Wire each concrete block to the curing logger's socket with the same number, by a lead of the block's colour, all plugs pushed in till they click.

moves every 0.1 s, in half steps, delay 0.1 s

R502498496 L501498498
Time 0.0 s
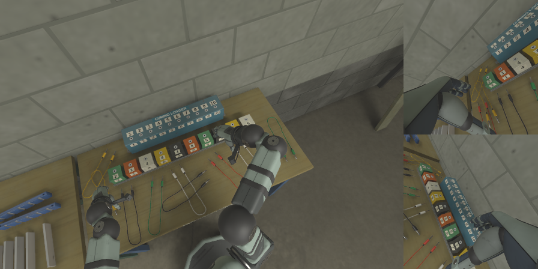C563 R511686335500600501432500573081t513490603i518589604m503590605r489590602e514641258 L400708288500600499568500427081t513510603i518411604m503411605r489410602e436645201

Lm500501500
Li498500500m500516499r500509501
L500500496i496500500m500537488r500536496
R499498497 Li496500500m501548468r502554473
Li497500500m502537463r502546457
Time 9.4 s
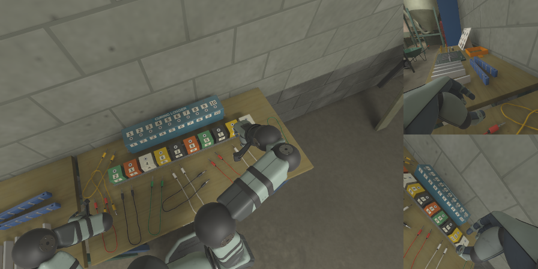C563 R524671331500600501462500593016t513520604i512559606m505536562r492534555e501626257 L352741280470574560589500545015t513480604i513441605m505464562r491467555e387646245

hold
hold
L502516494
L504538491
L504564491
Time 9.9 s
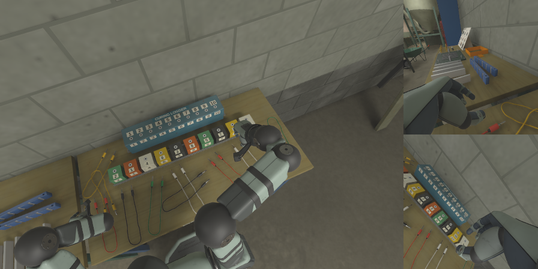C563 R524671331500600501462500593016t513520604i512559606m505536562r492534555e501626257 L353744279470574560589500545015t513480604i513441605m505464562r491467555e387649248

L502582494
L501586498
L500582500
L498564504
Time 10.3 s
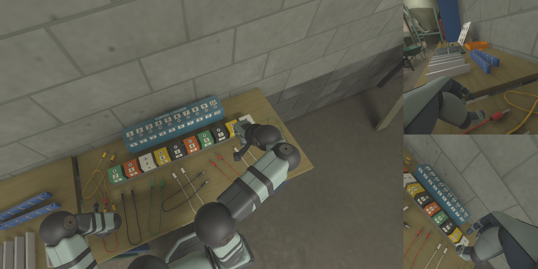C563 R524671331500600500462500593016t513520604i512559606m505536562r492534555e501626257 L353764279470574560589500545015t513480604i513441605m505464562r491467555e388666260

L496544505
L497524503
hold
hold
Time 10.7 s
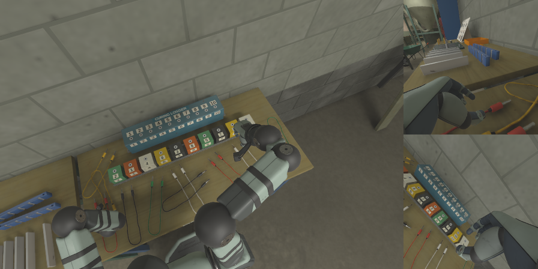C563 R524671331500600501462500593016t513520604i512559606m505536562r492534555e501626257 L352768280470574560589500545015t513480604i513441605m505464562r491467555e388672263

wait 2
L501498498
L503498499
Le493502497
hold
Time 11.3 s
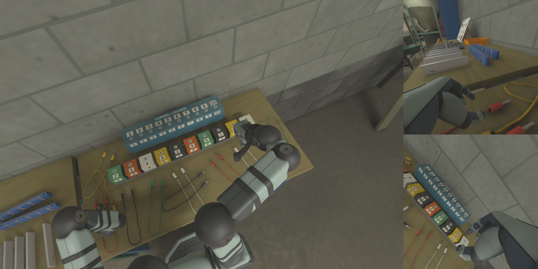C563 R524671331500600501462500593016t513520604i512559606m505536562r492534555e501626257 L353768280470574560589500545015t513480604i513441605m505464562r491467555e387672263

hold
hold
L489504515500502500500
L481512531
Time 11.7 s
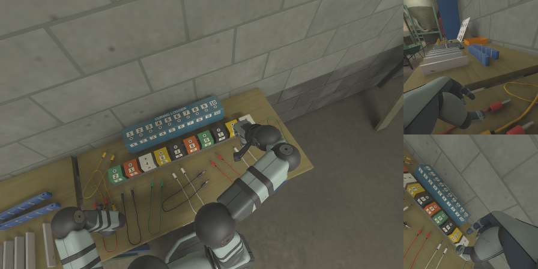C563 R524671331500600501462500592016t513520604i512559606m505536562r492534555e501626257 L352768282470574560590500544015t513480604i513441605m505464562r491467555e386672262

L479522537500502500500
L482528534
L486532524500502500500
L491530516
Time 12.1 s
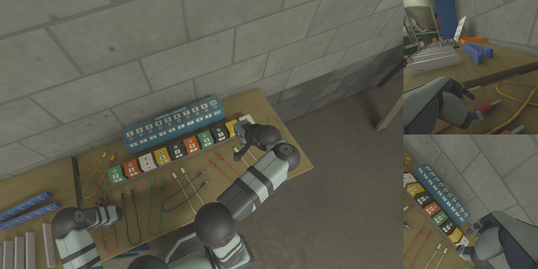C563 R524671331500600500462500593016t513520604i512559606m505536562r492534555e501626257 L348775289471574560590500543015t513480604i513441605m505464562r491467555e385677263

L495526507500502500500
L498520504
hold
hold
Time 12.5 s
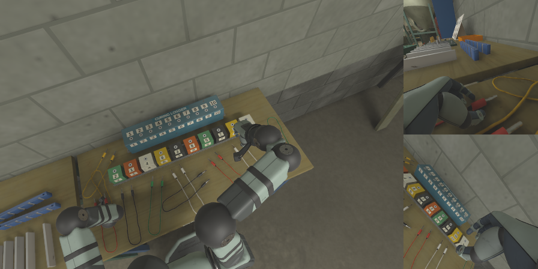C563 R524671331500600501462500593016t513520604i512559606m505536562r492534555e501626257 L347778290471574560591500542015t514479604i513441605m505464562r491467555e384681264

L501504498t498501500i499500500
Lt499497500i500502500
Lt499492499i500507499m500500498r500499498
L501506498t500487497i501512497m500500497r500500497
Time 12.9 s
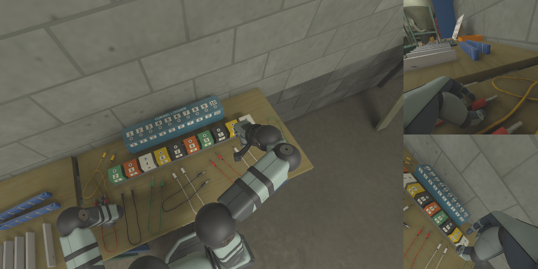C563 R524671331500600501462500593016t513520604i512559606m505536562r492534555e501626257 L347778290471574560591501542013t514478604i513442605m505464562r491467555e384681264

Lt500486496i501514496
Lt500489497i501511497m500500497r500500498
L501500498m500500497r500500498
Lt499491498r500500498
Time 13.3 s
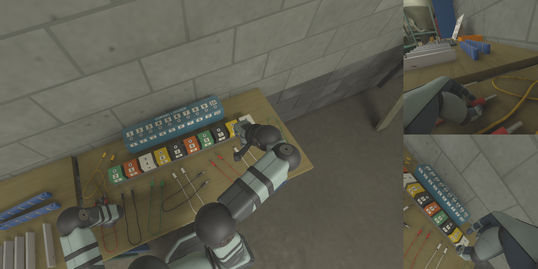C563 R524671331500600501462500593016t513520604i512559606m505536562r492534555e501626257 L347778290471574560591501542002t515471603i514449604m505463558r491466552e384681264

Li501509497m500500497r500500498
Lt499490497i501510497r500500498
Lm500500498r500499498
Lt500490497m500500498r500499498
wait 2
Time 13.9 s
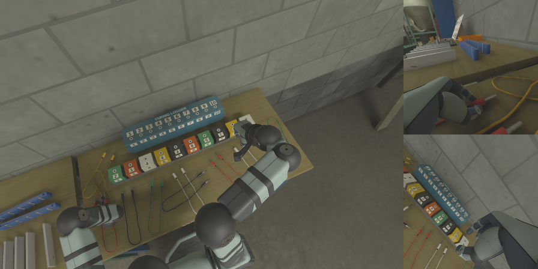C563 R524671331500600501462500593016t513520604i512559606m505536562r492534555e501626257 L347778290471574560591501542002t514470603i513449604m505463554r491465548e384681264

L502490496t501484494i503516494m500499499r500499499
L502478496t501482493i503517493
L501460498t501485494i503515494m500499499r500499499
L501446498t500492497i501509497r500499499
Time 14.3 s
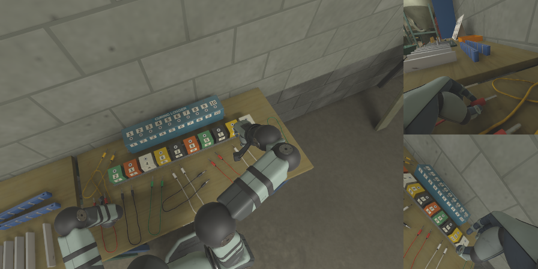C563 R524671331500600500462500593016t513520604i512559606m505536562r492534555e501626257 L347774290472575560591500542001t514470603i514449604m505462553r491464548e384676263

L502432496500502500500t500494498i501506498
L502420496
L501406498500502500500
L501398498500504500500
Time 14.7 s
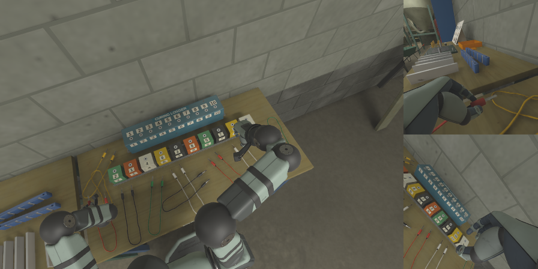C563 R524671331500600500462500593016t513520604i512559606m505536562r492534555e501626257 L347755290472575561591500541003t514471604i514449604m505462553r491464547e384661256

L501392498500506500500
L501392498500506500500
L499390497500508500500
L499388497502510501500
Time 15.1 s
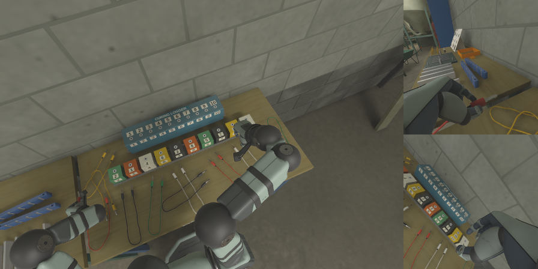C563 R524671331500600500462500593016t513520604i512559606m505536562r492534555e501626257 L347735290475575562593500537003t514471603i514449604m505462553r491464547e385643240

L499390497500512500500
L501390498500514500500
L501390498500516500500e496462403
L501390498500516500500e496472403
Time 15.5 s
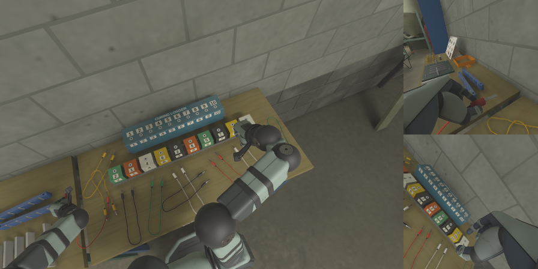C563 R524671331500600500462500592016t513520604i512559606m505536562r492534555e501626257 L347709290482575564596500527003t514471603i514449604m505462553r491464547e386632219

L499392497500516500500e491486412
L501392498502518501500e449516419
L504388500502520501500e420540433
L507392499500520500500t502491498i501508498e429544456
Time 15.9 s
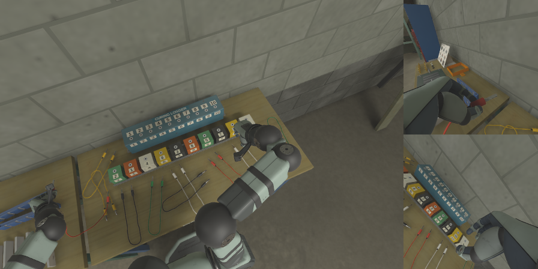C563 R524671331500600501462500593016t513520604i512559606m505536562r492534555e501626257 L348689291490574566599500516003t514471603i514449604m505462553r491464547e377634201

L519394497499520502500t502489496i501510497e459530474
L535400499500524506500t502487495i501512496e484514487
L552412504498528510500t502485494i502515494e499502493
L562426506498530514500t502484494i503517494e504498500
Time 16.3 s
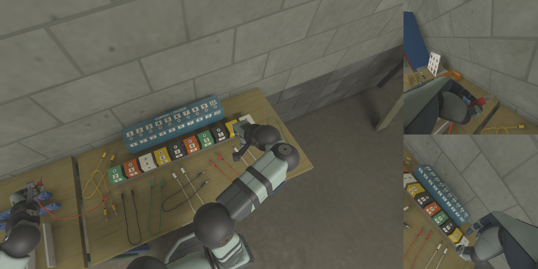C563 R524671331500600501462500593016t513520604i512559606m505536562r492534555e501626257 L356666291500575566600504496001t515470603i513449604m505462553r491464547e371638197

L569442506499532517500t501486495i502515495e504496500
L569456506499532519500t500493498i501508498e504496500
L569468506498532521500t500494498i501507498e504496500
L571476507498532521500e504496502
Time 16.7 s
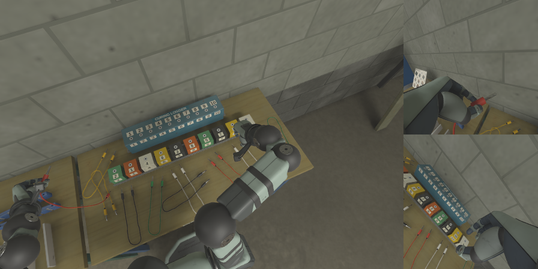C563 R524671331500600501462500593016t513520604i512559606m505536562r492534555e501626257 L368658293504576565596516475002t515471604i513449605m505462553r491464547e372637196

L574480509500532522500e506496500
L579484508501532520500t500491497i501509497e508496501
L579488507501532520500e508494501
L578490506501532520500e507492503
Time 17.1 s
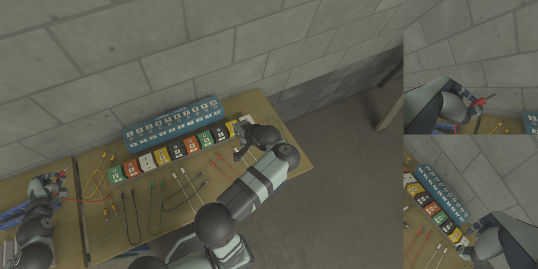C563 R524671331500600501462500592016t513520604i512559606m505536562r492534555e501626257 L385655295508577563584530454002t514471604i513449605m505462553r491464547e374636197

L579490508502532522500e510492506
L579490508502532522500e513492510
L583490508502532522500e512492513
L583488508502530520500e507494525
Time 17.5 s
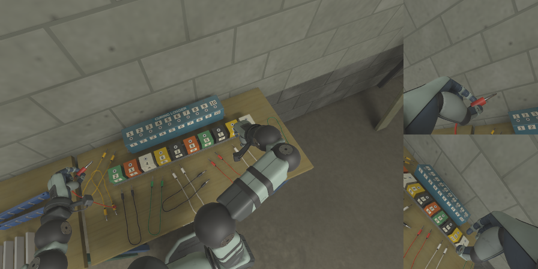C563 R524671331500600501462500593016t513520604i512559606m505536562r492534555e501626257 L401653297510578562565542437002t514471604i513449605m505462553r491464547e377634198

L585490509504530521500e510494528
L588488508504530521500e513494531
L588488508504530523500e516492535
L588488508505528524500e522490535
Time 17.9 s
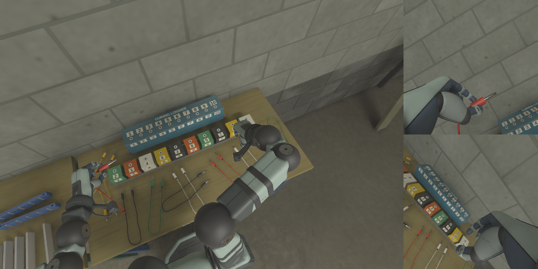C563 R524671331500600501462500593016t513520604i512559606m505536562r492534555e501626257 L420651300511578562542553426002t514471604i513449605m505462553r491464547e380633205

L589490508505528524500e524492542
L592490507505528524500e531490541
L593492510505526524500e539486536
L593496510505524524500e542488539
